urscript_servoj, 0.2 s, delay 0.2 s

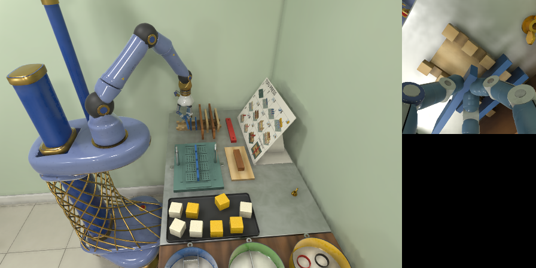R joints -31 41 10 105 -9 36 38, 409 287 66, -4 0 -100, 99 14 -4, 4, tips 0 -15 146, 7 5 144, -4 5 145. Torso joints 575. Base. Camera 420 -879 817, 5 80 -60, 100 -8 -2
servoj([-0.5348, 0.7218, 0.1811, 1.8352, -0.1637, 0.6288, 0.6705])
rq_move(247)
set_thumb([0.000, -0.015, 0.146])
set_index([0.007, 0.005, 0.144])
set_middle([-0.004, 0.005, 0.145])
set_torso([0.575])
set_base([0.000, 0.000, 0.0000])

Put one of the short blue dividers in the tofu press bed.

servoj([-0.2646, 0.6010, 0.2838, 2.0624, -0.3246, 0.5396, 0.1451])
rq_move(255)
set_thumb([0.000, -0.002, 0.139])
set_index([-0.004, -0.002, 0.137])
set_middle([0.009, -0.005, 0.136])
